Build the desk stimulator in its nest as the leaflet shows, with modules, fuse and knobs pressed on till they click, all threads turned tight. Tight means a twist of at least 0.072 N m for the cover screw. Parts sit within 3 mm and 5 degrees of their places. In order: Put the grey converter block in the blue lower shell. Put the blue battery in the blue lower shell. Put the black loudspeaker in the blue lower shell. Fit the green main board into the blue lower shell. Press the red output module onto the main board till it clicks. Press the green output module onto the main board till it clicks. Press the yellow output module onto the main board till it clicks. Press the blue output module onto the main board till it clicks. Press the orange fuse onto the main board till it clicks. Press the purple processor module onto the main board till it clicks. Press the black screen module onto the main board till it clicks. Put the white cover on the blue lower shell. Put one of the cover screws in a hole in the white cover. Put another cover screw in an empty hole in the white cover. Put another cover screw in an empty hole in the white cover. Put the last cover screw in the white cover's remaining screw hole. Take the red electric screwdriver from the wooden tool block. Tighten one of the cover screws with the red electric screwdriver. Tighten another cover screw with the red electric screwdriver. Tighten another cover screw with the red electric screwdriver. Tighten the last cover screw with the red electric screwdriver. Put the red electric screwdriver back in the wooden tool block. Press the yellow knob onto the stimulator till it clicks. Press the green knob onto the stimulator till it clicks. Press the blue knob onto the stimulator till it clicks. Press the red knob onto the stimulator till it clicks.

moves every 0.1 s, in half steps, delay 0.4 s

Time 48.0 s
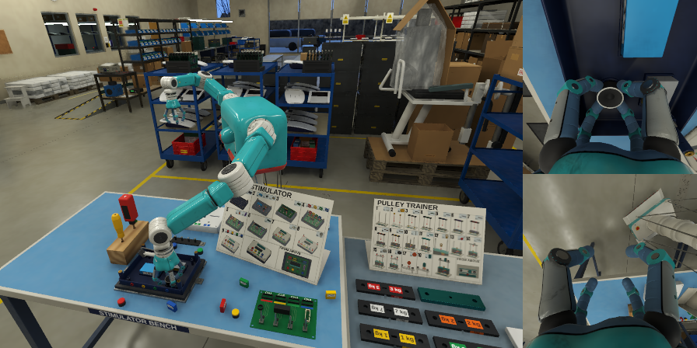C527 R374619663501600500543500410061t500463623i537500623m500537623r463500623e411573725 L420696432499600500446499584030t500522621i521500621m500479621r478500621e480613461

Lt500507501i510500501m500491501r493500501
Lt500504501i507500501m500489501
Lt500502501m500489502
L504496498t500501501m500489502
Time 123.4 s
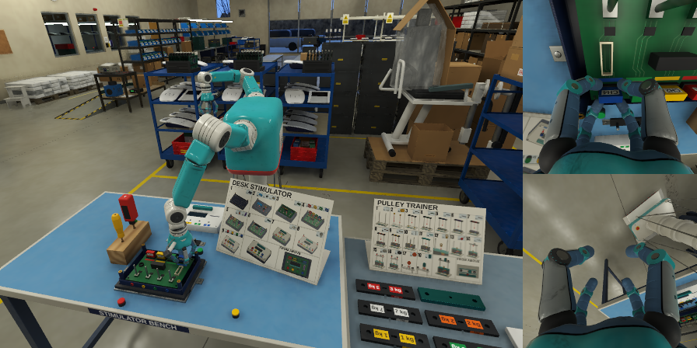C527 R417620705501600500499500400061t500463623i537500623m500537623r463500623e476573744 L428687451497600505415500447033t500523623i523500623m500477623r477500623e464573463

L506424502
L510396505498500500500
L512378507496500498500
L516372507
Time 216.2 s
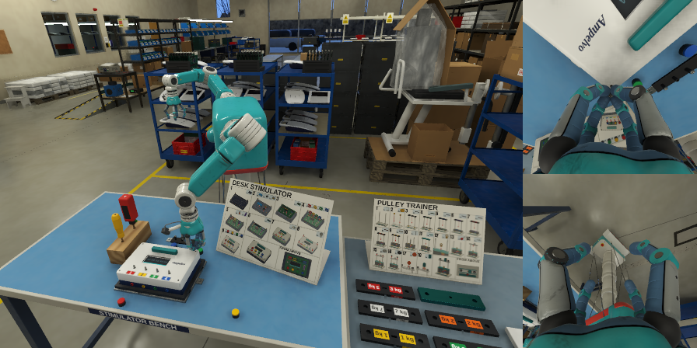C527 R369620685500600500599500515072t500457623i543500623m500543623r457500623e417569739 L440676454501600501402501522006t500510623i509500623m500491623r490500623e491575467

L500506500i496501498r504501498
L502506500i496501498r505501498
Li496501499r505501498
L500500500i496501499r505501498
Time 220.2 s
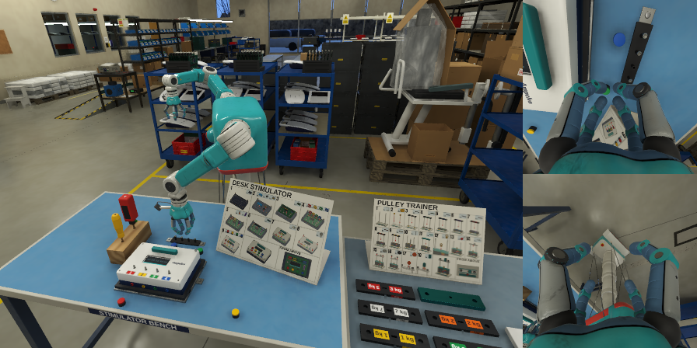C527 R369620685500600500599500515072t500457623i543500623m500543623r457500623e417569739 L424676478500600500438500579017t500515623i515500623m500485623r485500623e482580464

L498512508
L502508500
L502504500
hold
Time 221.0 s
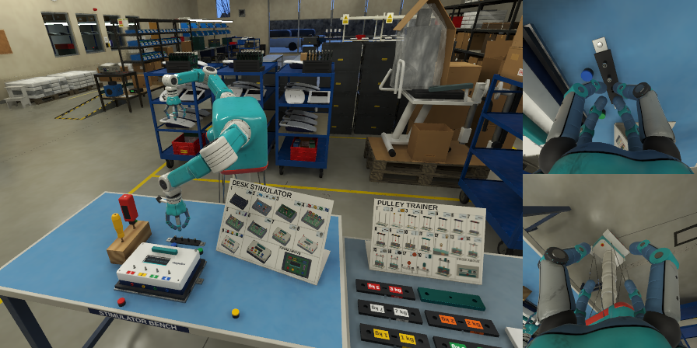C527 R369620685500600500599500515072t500457623i543500623m500543623r457500623e417569739 L415682491500600500470500595017t500515623i515500623m500485623r485500623e468590461

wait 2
L502524498
L504552494e478522499
L504556496
L500544498
L502528500
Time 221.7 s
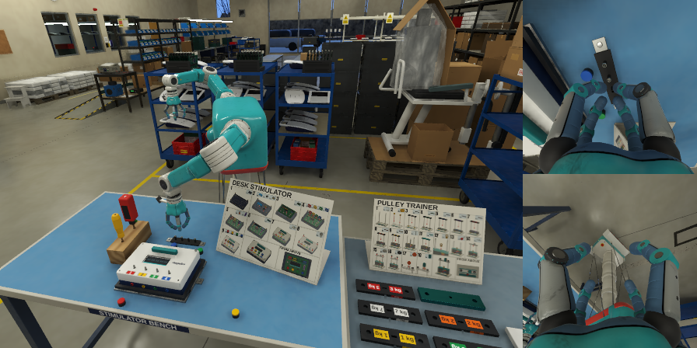C527 R369620685500600500599500515072t500457623i543500623m500543623r457500623e417569739 L415682491500600500470500595017t500515623i515500623m500485623r485500623e468590461

L502510500
L502502500
hold
hold
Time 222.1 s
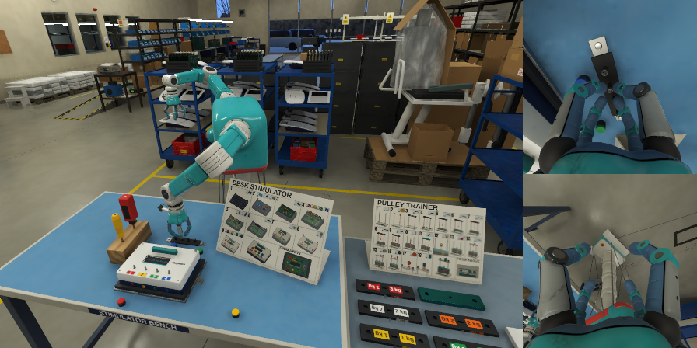C527 R369620685500600500599500515072t500457623i543500623m500543623r457500623e417569739 L415694490500600500470500595017t500515623i515500623m500485623r485500623e464595461

hold
Lt500495500i495500500m500505500r505500500
hold
Lt500495500i495500500m500505500r506500500
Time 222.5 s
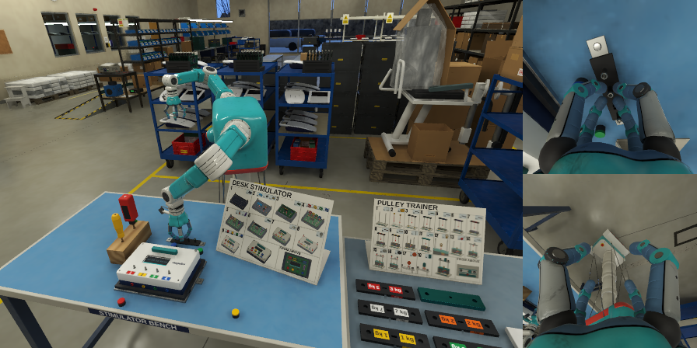C527 R369620685500600500599500515072t500457623i543500623m500543623r457500623e417569739 L416695490500600500470500595017t500515623i515500623m500485623r485500623e463597461

Lt500495500i494500500m500506500r506500500
Lt500495500i495500500m500506500r506500500
Lt500499499i498500499m500502499r502500499
Lt500496497i494500496m500506496r507500496
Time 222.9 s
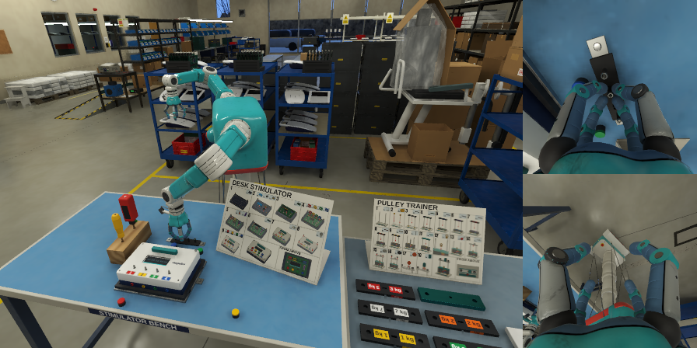C527 R369620685500600500599500515072t500457623i543500623m500543623r457500623e417569739 L416695490500600500470500595011t500512623i513500623m500488624r487500624e463597461

hold
Li495500497m500505497r506500497
Lt500497498i496500498m500504498
hold
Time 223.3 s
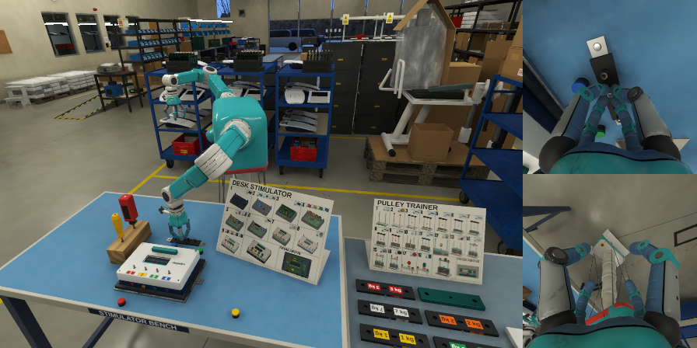C527 R369620685500600500599500515072t500457623i543500623m500543623r457500623e417569739 L416695490500600500470500595006t500510624i510500624m500490625r490500625e463597461

hold
L502492500
L502486500
L500478500
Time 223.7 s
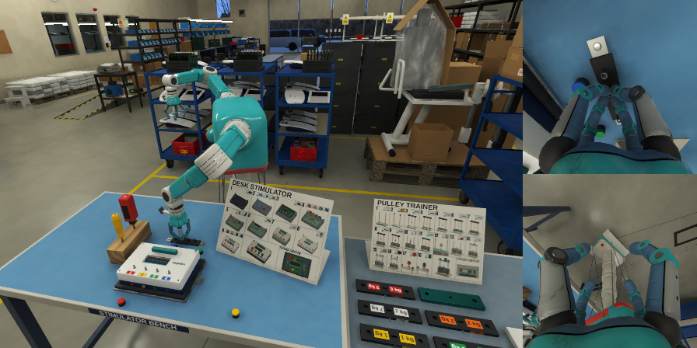C527 R369620685500600500599500515072t500457623i543500623m500543623r457500623e417569739 L416695490500600500470500595005t500510623i509500623m500491623r491500624e463597461

L500472498
L505460478500498500500
L513448455
L521440425500494500500
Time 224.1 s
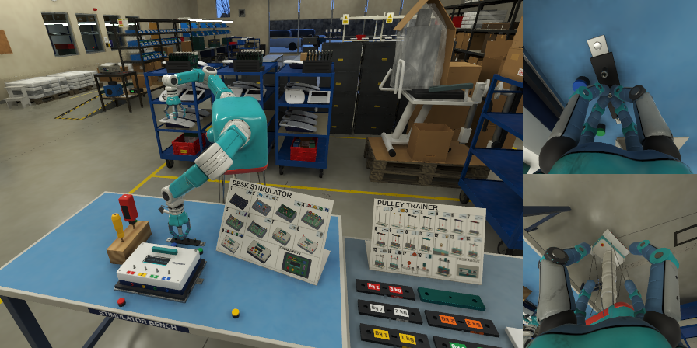C527 R369620685500600500599500515072t500457623i543500623m500543623r457500623e417569739 L416694490500600500470500595006t500510623i510500623m500491623r491500624e464596461

L526438401500488500500
L529438390500486500500
L529440388500486500500
L529446386500486500500
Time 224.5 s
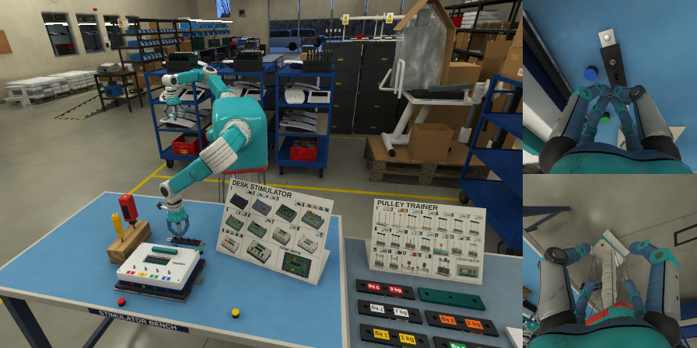C527 R369620685500600500599500515072t500457623i543500623m500543623r457500623e417569739 L417686485500600500469500595006t500510623i510500623m500491623r491500624e469590461

L531456382500486500500
L532468378500486500500
L532480378500488500500
L531500388498488500500
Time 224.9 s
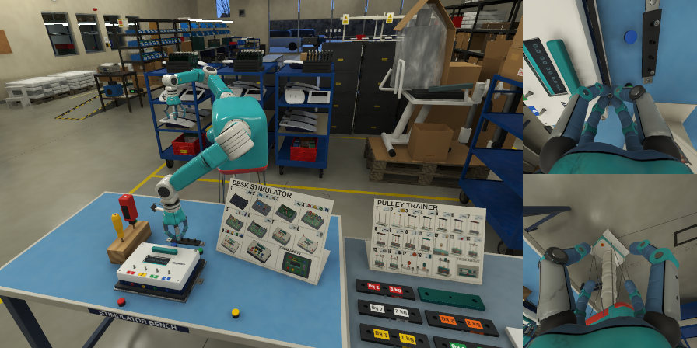C527 R369620685500600500599500515072t500457623i543500623m500543623r457500623e417569739 L422673462500600500460500592006t500510623i510500623m500491623r491500624e482580464

L526518401498490500500i495501498r506501497
L518534433
L510542465498498500500
L503534488
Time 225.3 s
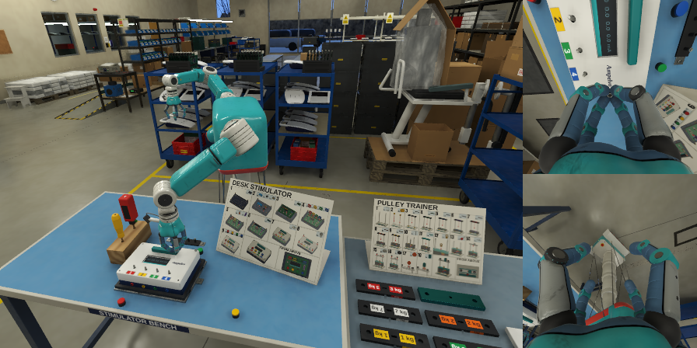C527 R369620685500600500599500515072t500457623i543500623m500543623r457500623e417569739 L429666436500600501451499587006t500510623i510500623m500491623r491500624e485578465

L502520498
L502510500
hold
Lt500497499i495501497r506501496
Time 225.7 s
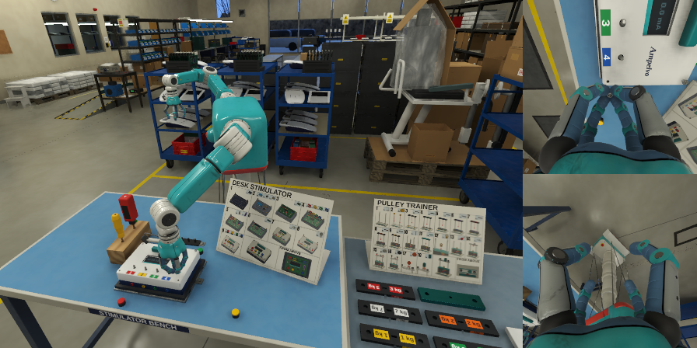C527 R369620685500600500599500515072t500457623i543500623m500543623r457500623e417569739 L432673421500600500447500585006t500510623i510500623m500491623r491500624e479584463

Li495501497r506501496
Li495501497r506501497
Li495501497m500503498r505501497
Li495501497r505501497
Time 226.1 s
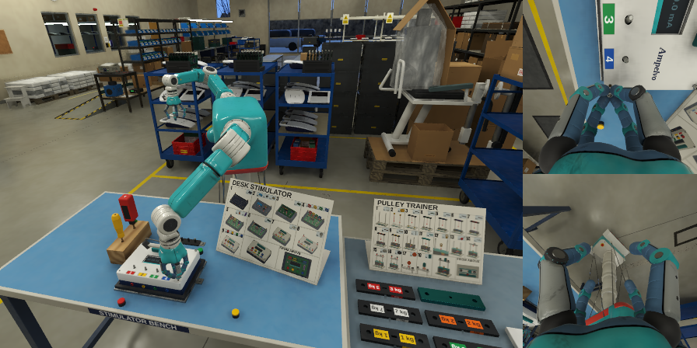C527 R369620685500600500599500515072t500457623i543500623m500543623r457500623e417569739 L433676420500600500447500584006t500510623i510500623m500491623r491500624e478585462

Li495501498r506501497
Lt500496498i495501498r506501497
Li495501498r506501497
Li495501498r505501498
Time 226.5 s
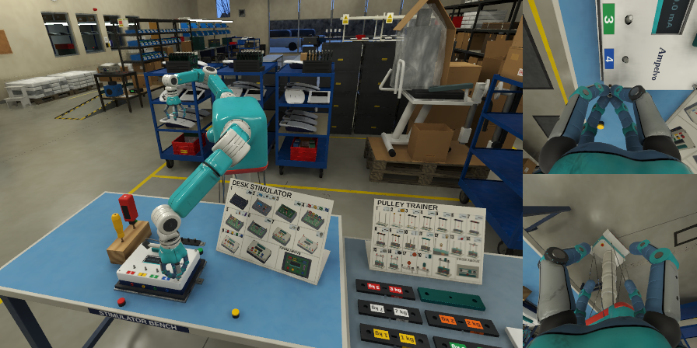C527 R369620685500600500599500515072t500457623i543500623m500543623r457500623e417569739 L433676420500600500447500584006t500510623i510500623m500491623r491500623e478585462

Lt500497499i495501498r505501498
L500500500i495501498r505501498
L500502502i495501497r506501497
L500504502i495501497r506501497
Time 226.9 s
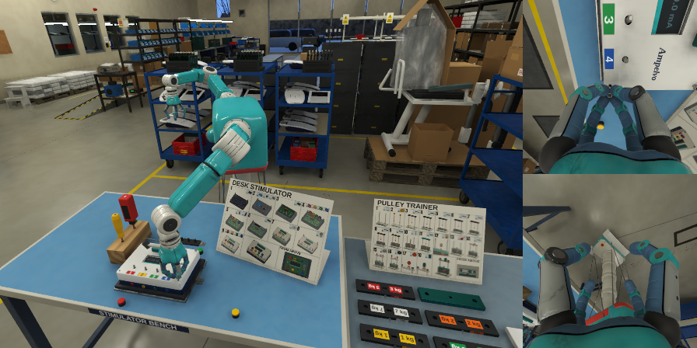C527 R369620685500600500599500515072t500457623i543500623m500543623r457500623e417569739 L433676420500600500447500584006t500509623i510500623m500491623r491500623e478585462

L500506502i495501497r506501497
L500506500i495501498r506501497
L500504500i495501498r506501497
L502502500t500496498i495501498r506501497
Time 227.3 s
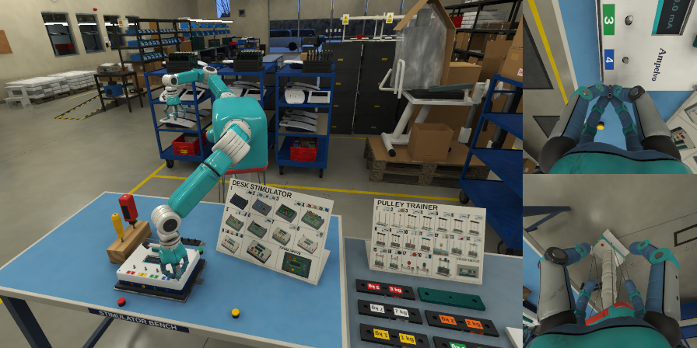C527 R369620685500600500599500515072t500457623i543500623m500543623r457500623e417569739 L432676420500600500446500584006t500510623i510500623m500491623r491500623e478586462

L502502500i495501498r505501498
Li495501498r505501498
L502500500t500497498i495501497r506501497
L502500500i495501497r506501497
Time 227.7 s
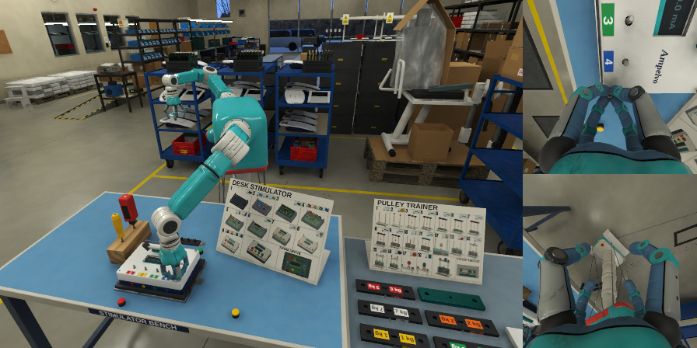C527 R369620685500600500599500515072t500457623i543500623m500543623r457500623e417569739 L432678421500600500447500585006t500510623i510500623m500491623r491500623e477586462

L502502500i495501497r506501497
Li495501498r506501497
L502500500i495501498r506501497
L502502500i495501498r506501497
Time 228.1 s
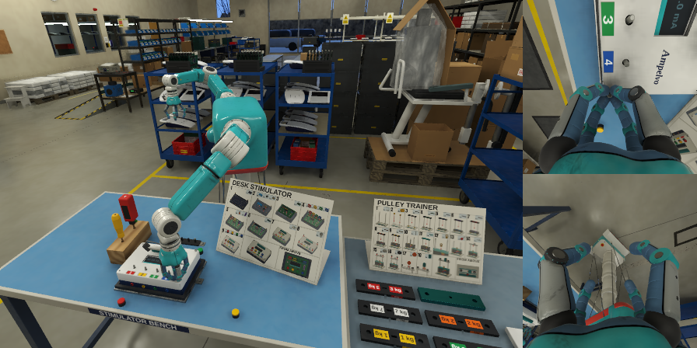C527 R369620685500600500599500515072t500457623i543500623m500543623r457500623e417569739 L432679421500600500447500584006t500509623i509500623m500490623r491500624e477587462

L502504500i495501498r505501498
L500502500i495501498r505501498
L500502500i495501497r505501497
L500504500i495501497r506501497
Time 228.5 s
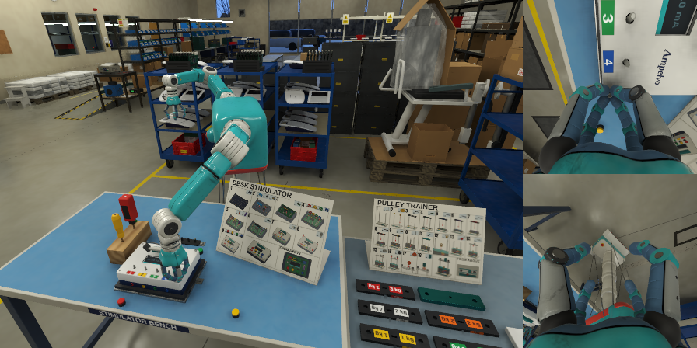C527 R369620685500600500599500515072t500457623i543500623m500543623r457500623e417569739 L433679420500600500446500584006t500509623i510500623m500490623r491500623e477587462

L500498500i495501497r506501497
Li495501498r505501498
Li495501498r505501498
Li495501498r505501498
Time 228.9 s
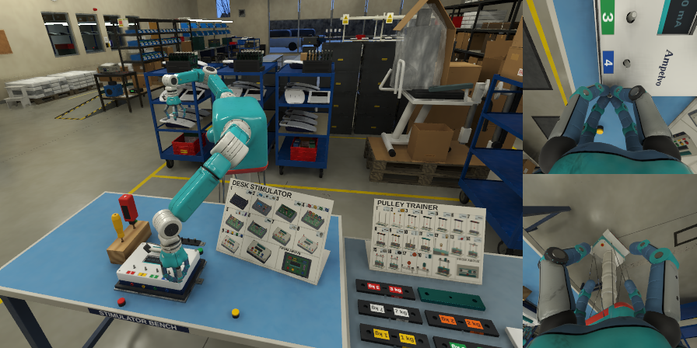C527 R369620685500600500599500515072t500457623i543500623m500543623r457500623e417569739 L433680420500600500446500584006t500509623i510500623m500490623r491500623e477587462

Li495501498r505501498
L502498500i495501498r506501497
Li496501498m500503499r505501498
Lt500499500i498500499m500501500r502500499
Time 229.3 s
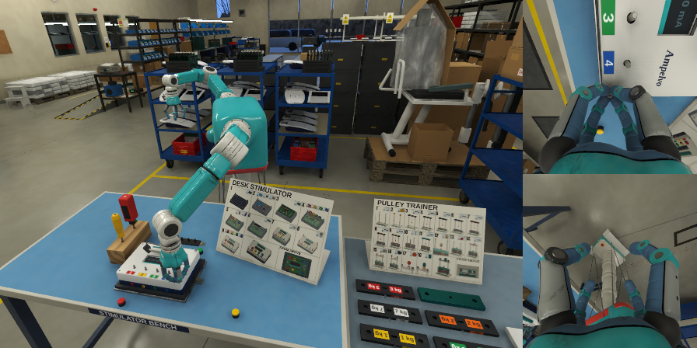C527 R369620685500600500599500515072t500457623i543500623m500543623r457500623e417569739 L432680420500600500446500584006t500509623i510500623m500491623r491500623e477587462

Lt500501500i501500500m500499500r499500500
Lt500502500i502500500m500498500r498500500
Lt500503500i503500500m500497500r496500500
Lt500504500i504500500m500496500r495500500
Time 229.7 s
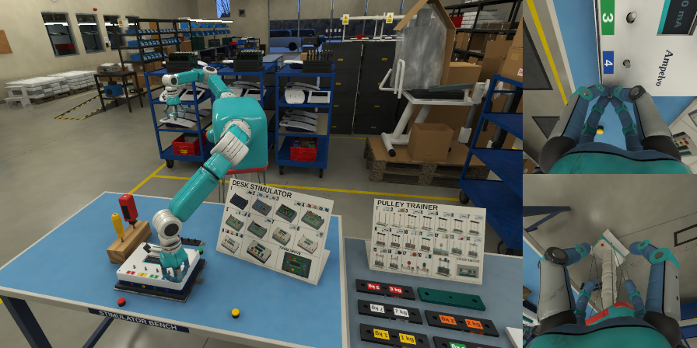C527 R369620685500600500599500515072t500457623i543500623m500543623r457500623e417569739 L432680420500600500447500585006t500509623i510500623m500490623r491500623e477587462

hold
hold
hold
hold
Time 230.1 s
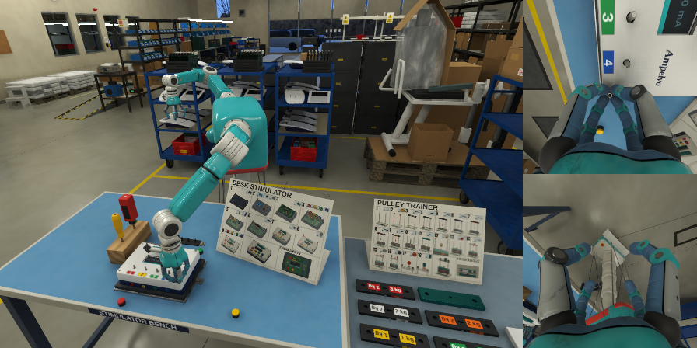C527 R369620685500600500599500515072t500457623i543500623m500543623r457500623e417569739 L433680420500600500447500584010t500511623i511500623m500489623r489500623e477587462

L500494500
L500472506
L501444514500498500500r499500500
L501438546502494500500
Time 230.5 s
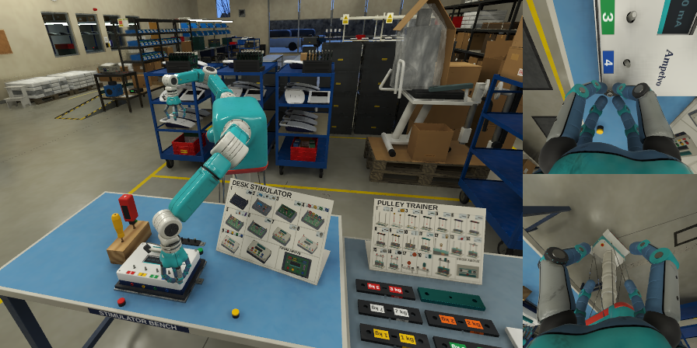C527 R369620685500600500599500515072t500457623i543500623m500543623r457500623e417569739 L433680420500600500447500584016t500515623i515500624m500486623r486500623e477587462

L497448584502490500500
L495472606500488500500
L495494614500486500500
L497512618502486500500
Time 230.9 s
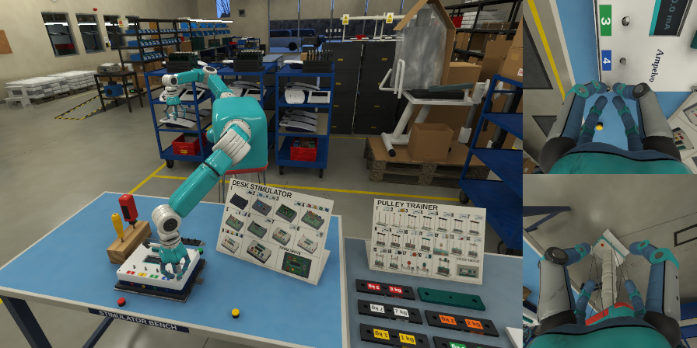C527 R369620685500600500599500515072t500457623i543500623m500543623r457500623e417569739 L432675422500600500446500584016t500515623i515500624m500485623r485500623e479584463

L497520618502484500500
L497526616502484498500t500501500
L497530614502484498500
L495530606502486500500
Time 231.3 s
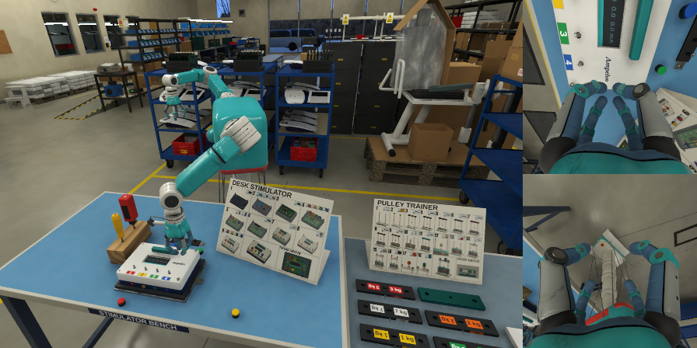C527 R369620685500600500599500515072t500457623i543500623m500543623r457500623e417569739 L432668443500600499439500579016t500515623i515500624m500485623r484500623e487576466

L496526594502488500500
L499522576
L498516558500496500500
L500514532
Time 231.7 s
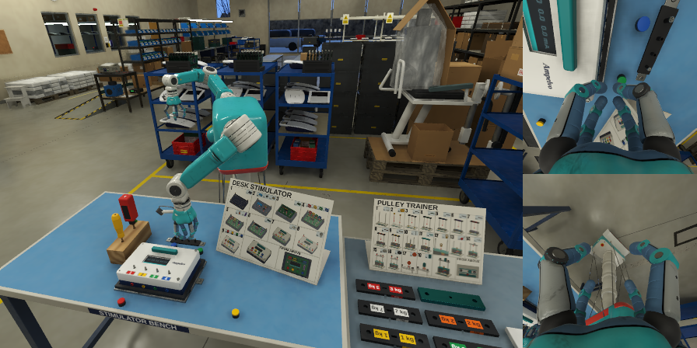C527 R369620685500600500599500515072t500457623i543500623m500543623r457500623e417569739 L431674468500600500431500572017t500515623i515500624m500485623r484500623e487576466

L501514510
L502510500
L500504500
L500500500
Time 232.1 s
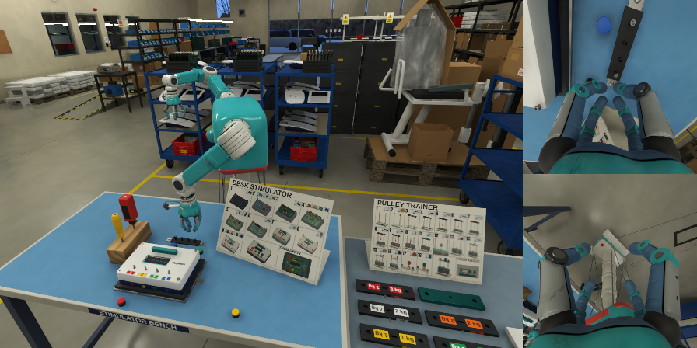C527 R369620685500600500599500515072t500457623i543500623m500543623r457500623e417569739 L430680485500600500427500568017t500516623i515500624m500485623r484500623e482581464

hold
hold
hold
hold
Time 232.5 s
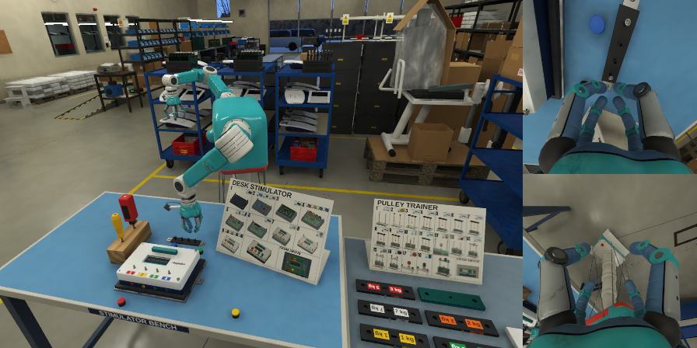C527 R369620685500600500599500515072t500457623i543500623m500543623r457500623e417569739 L430682487500600500426500568017t500516623i515500624m500485623r484500623e480583463

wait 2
L502526502
L502554502
L500558502
L500546502
